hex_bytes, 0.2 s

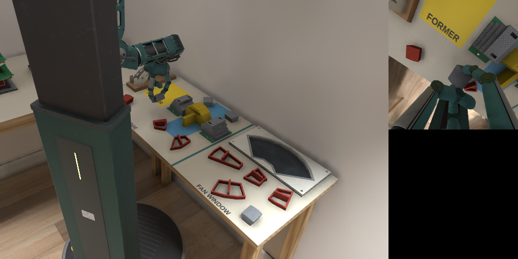R -119 654 1129, -9 99 9, 71 13 -70, 46, tips 0 30 107, 28 16 158, -28 16 158. Base. Camera 759, 4 60 80, 100 -6 0

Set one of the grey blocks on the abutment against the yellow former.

9DB9547E75417F9874CAA800800800800800800800800800800800800
